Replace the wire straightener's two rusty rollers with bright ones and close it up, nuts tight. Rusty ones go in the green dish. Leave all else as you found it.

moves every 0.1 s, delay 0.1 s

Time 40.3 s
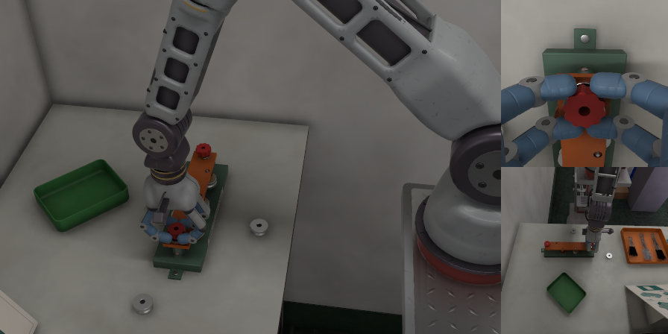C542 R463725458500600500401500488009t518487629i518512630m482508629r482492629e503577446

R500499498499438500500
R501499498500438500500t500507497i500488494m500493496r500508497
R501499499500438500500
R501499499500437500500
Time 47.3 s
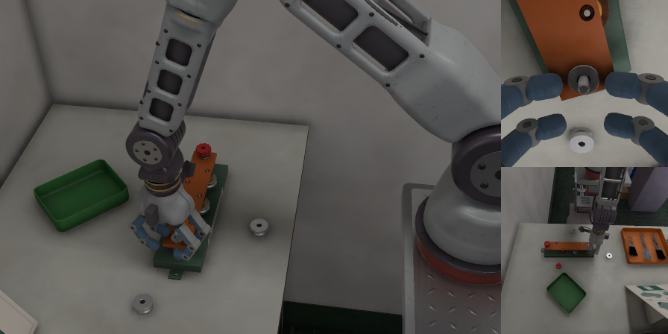C542 R461728453500600500591500459030t518477630i518523631m482523631r482477631e500580444

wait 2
Rt500503500i500496500m500496500r500504500
Rt500504500i500495500m500495500r500505500
Rt500504500i500495500m500495500r500505500
Rt500503500i500495500m500495500r500505500
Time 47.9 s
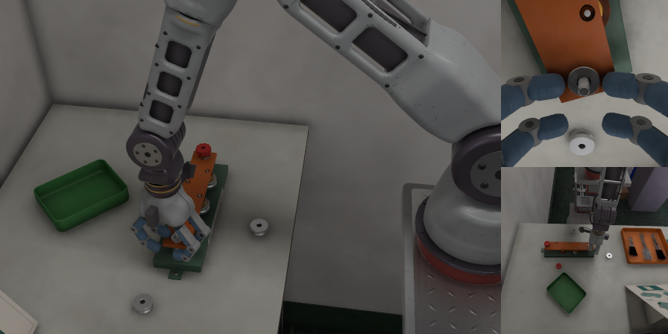C542 R461728453500600500591500459023t518480630i518519631m482520631r482480631e500580444

R500501500t500503500i500495500m500495500r500505500
Rt500498500i500501500m500495500r500505500
Rt500497500i500501500m500495500r500505500
Rm500495500r500505500
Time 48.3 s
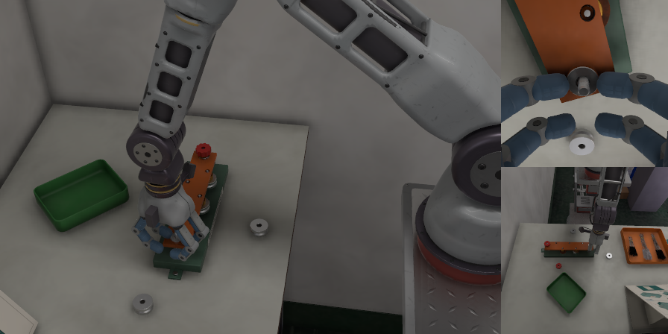C542 R461728453500600500591500459020t518481630i518517631m482515631r482485631e500580444

Rm500495500r500505500
Rm500495500r500506500
Rm500495500r500506500
Rm500495500
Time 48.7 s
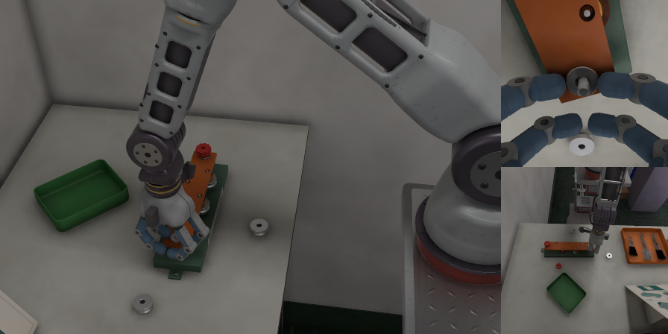C542 R461728453500600500591500459022t518479630i518518630m482509631r482492631e500580444

Rt500504500i500497499m500498498r500502498
Rt500506499i500495498m500496496r500504496
hold
Rt500505499i500493498m500495497r500505497
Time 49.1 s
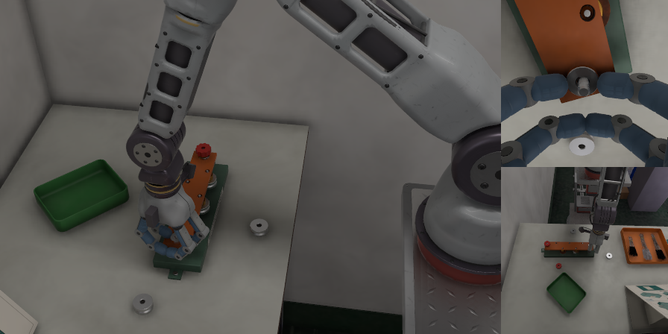C542 R461728453500600500591500459019t518482630i518517630m482506629r482494630e500580444

R500501500m500495498
hold
Ri500494498
R500498500
R500495500
R501492500
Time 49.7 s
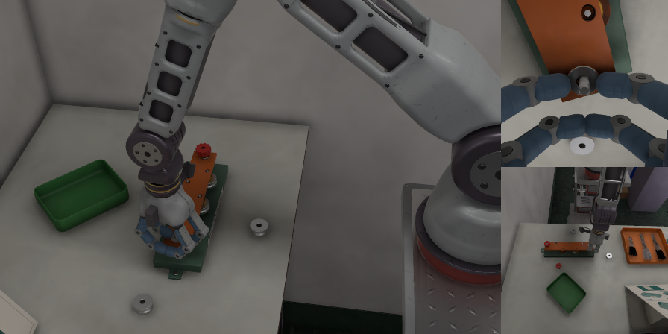C542 R461727453500600500591500459018t518483631i518516631m482506630r482494630e501579444

R501490500
R500489500
R500489500
R503490496
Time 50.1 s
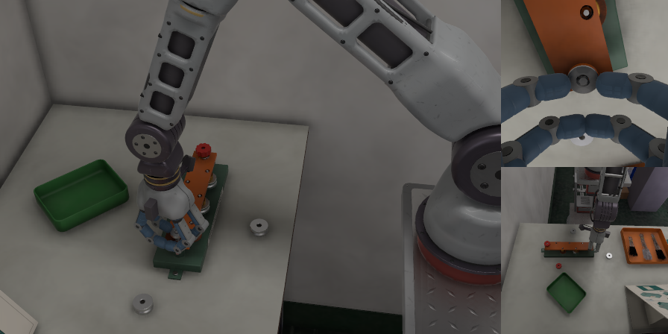C542 R461723453500600500591500459018t518483631i518516631m482506630r482494630e503576443

R508491490
R516500479
R524514469
R527527464
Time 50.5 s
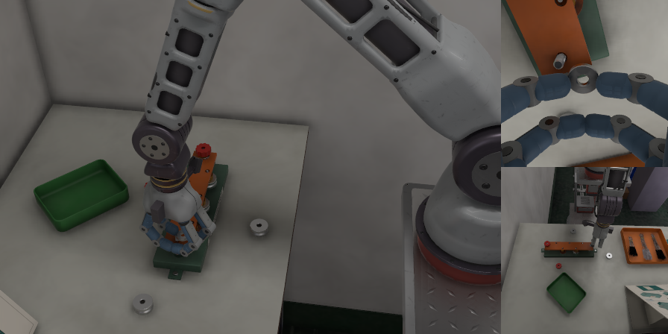C542 R467723445500600500591500459017t518483631i518516631m482506630r482494630e504574438

R525534467500501500500
R520536475
R513533484
R506526492500500500500
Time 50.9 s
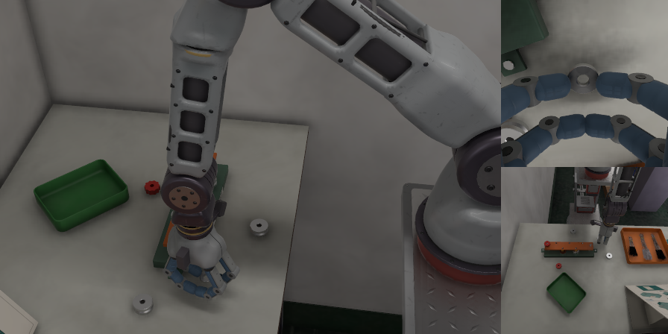C542 R476737434500600500591500458017t518483631i518516631m482506630r482494630e496582432

R502518497
R500511500
hold
hold
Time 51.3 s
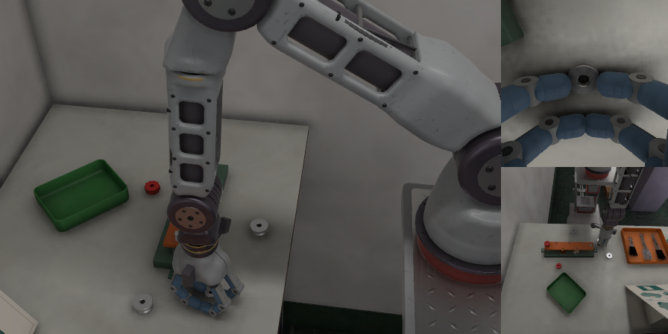C542 R476742434500600500591500458018t518483630i518517631m482506630r482494630e493587432

R500501500t500503499i500495499m500497499r500504499
R500500500t500501500i500498500m500499500r500501500
Rt500499500i500501500m500501500r500500499
Rr500499500
Rt500498500i500502500m500501499r500499499
Ri500502500r500499500
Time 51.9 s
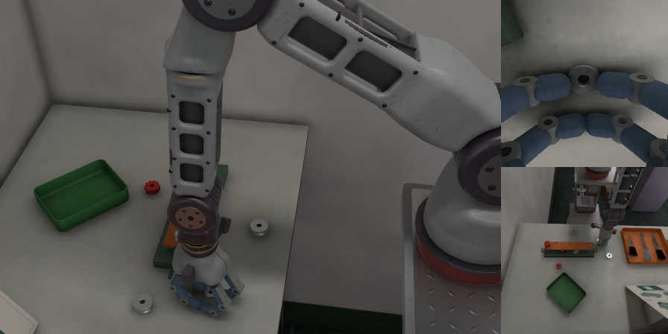C542 R476742434500600500591500458020t518482630i518518631m482508630r482493630e493587432

Rt500497500i500504500m500503500r500497500
R500499500t500494500i500506500m500509500r500491500
R500497500t500493500i500508500m500514500r500485500
R500492500500503500500t500496500i500505500m500512501
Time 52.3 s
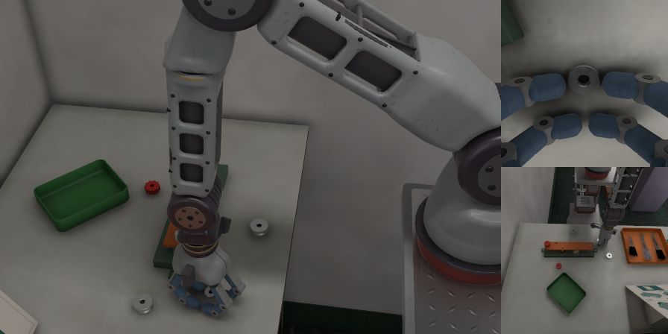C542 R476742434500600500591500458031t518476630i518523631m482515630r482485630e494586432

R499479504500519500500t500500501i500502500
R499468509500538500500t500502500i500499500
R499465518500552500500i500498500
R499469524500558499500i500498500m500501500
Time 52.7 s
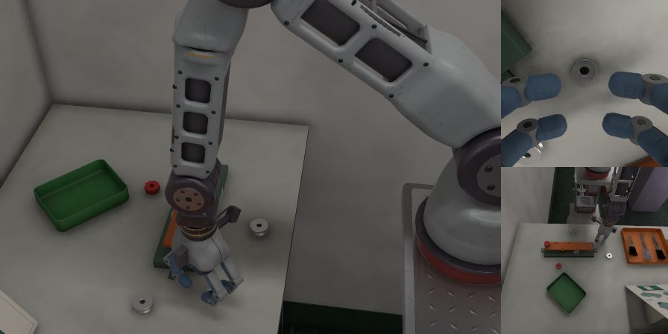C542 R476731437499600500563500422032t518477631i518525631m482522631r482477630e501577434

R498474529500561499500i500498500
R498478530501561499500
R498483531501561499500
R498486531500561500500
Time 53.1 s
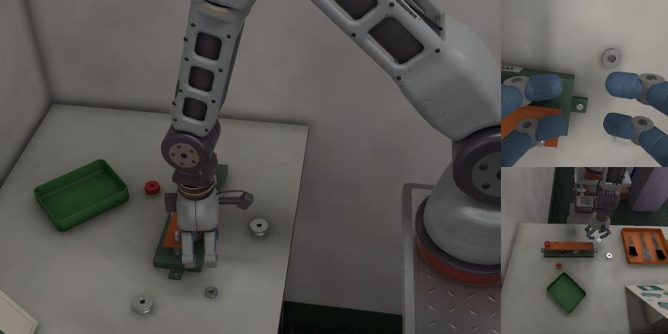C542 R475721450500600500481500402030t518477630i518523631m482523631r482477630e508570442

R497488532500561500500
R498489532500561500500
R498492531501561499500
R498493531501561499500
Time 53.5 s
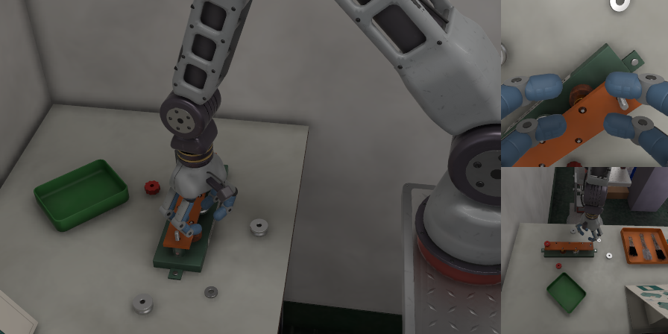C542 R474717463500600500412500452030t518477630i518523631m482523631r482477630e512569449

R498494531500561500500
R498495532500562500500
R498496532500561499500
R497498532501561499500
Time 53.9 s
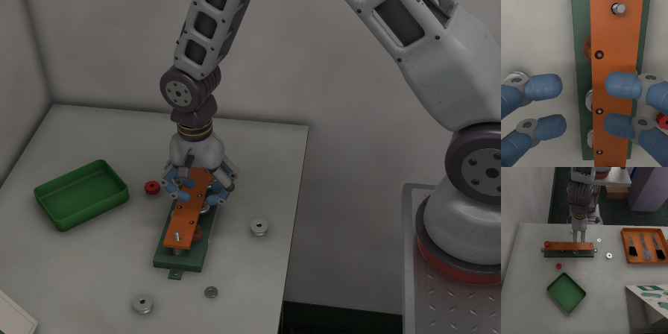C542 R473715476500600499407500537030t518477630i518523631m482523631r482477630e515569457

R498499532501561500500
R498500533501561500500
R498500535500561500500
R498501536500561499500
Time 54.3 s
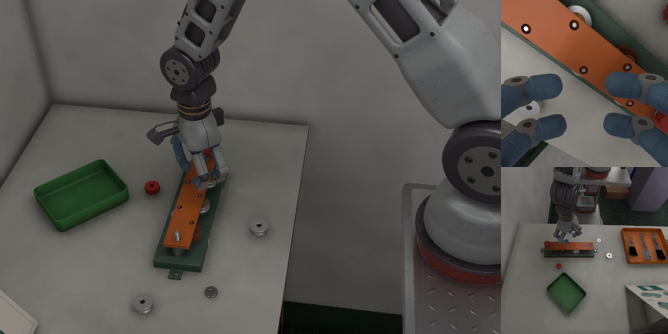C542 R472714488500600500459500591030t518477630i518523631m482523631r482477630e516571462

R498504537500561499500
R497506538501560500500
R498509537501557500500
R498511535501550500500
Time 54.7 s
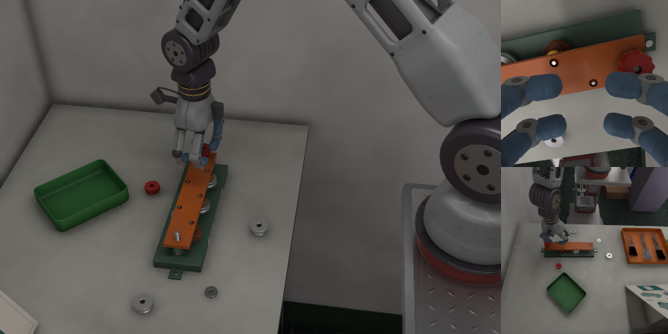C542 R471717506500600500551500586030t518477630i518523631m482523631r482477630e516577473

R498511527500538499500
R499509518500525500500
R499505509501513500500
R500502504
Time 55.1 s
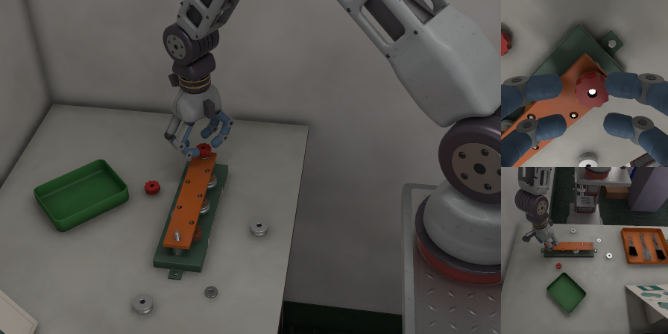C542 R471720514500600500581500559030t518477630i518523631m482523631r482477630e515582478

hold
hold
R502503499
R505506500
R504510500
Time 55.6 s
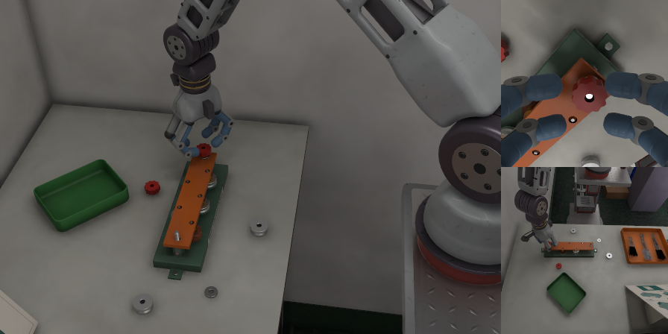C542 R471721514500600500581500559030t518477630i518523631m482523631r482477630e515583479

R502512500
R500511500
R500508500
hold
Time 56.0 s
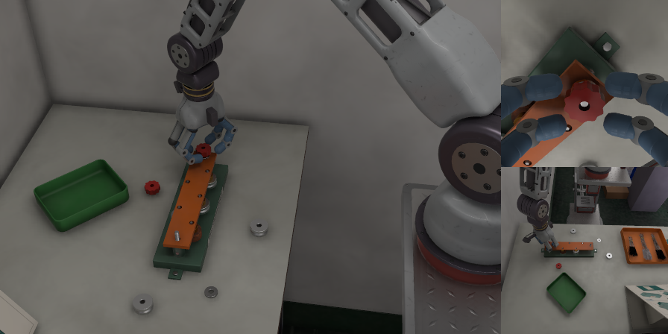C542 R472725514500600500581500559030t518477630i518523631m482523631r482477630e514585480

R499502500
hold
R500500500
Rt500502500i500498500m500498500r500501500
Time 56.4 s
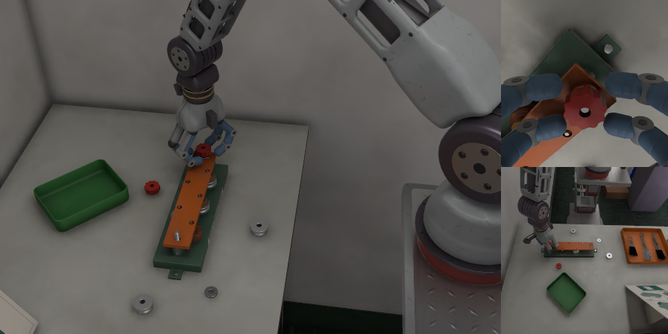C542 R472726514500600500581500559030t518477630i518523631m482523631r482477630e513586480

Rt500505500i500495500m500495500r500505500
R500500500500499500500m500495500
R500500500500498500500i500495500m500495500r500505500
R500500500500497500500t500502500i500495500m500495500r500505500
R500500500500497500500t500502500i500495500m500495500r500505500
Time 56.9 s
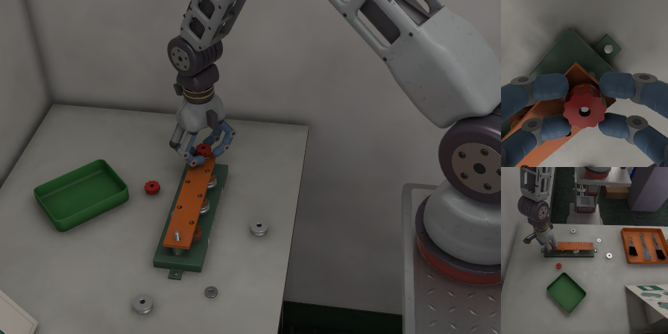C542 R472726514500600500580500560020t518482630i518518631m482517631r482482630e513586480

R500500500500494500500t500503500i500495500m500495500r500505500
R500500500500475500500t500504500i500495500m500495500r500505500
R500500500499454501500t500504500i500501500m500495500r500505500
R500500500499442501500t500504500i500501499m500495500r500505500
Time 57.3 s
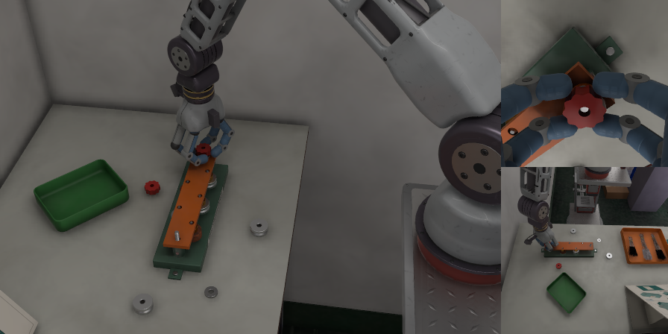C542 R472726514500600500563500578013t518485631i518514631m482512631r482488630e514586480

R500500500500440500500t500498500m500495500r500499500
R499500500500440500500m500494500
R499500500500440501500t500501499i500497499m500497498r500502499
R499500500500440501500t500506498i500493497m500495496r500508497
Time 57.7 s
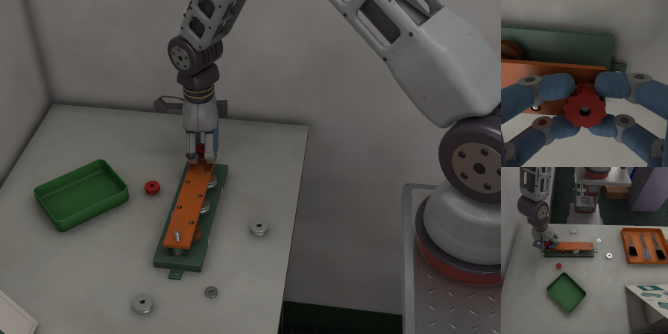C542 R472726515500600500483501599015t518484631i518516631m482507631r482488631e514586481

R499500499500440501500t500508497i500490495m500493494r500511495
R499500499500440500500t500507496i500489494m500491494r500510495
R499499499500440500500t500507497i500488494
R499499499500440500500
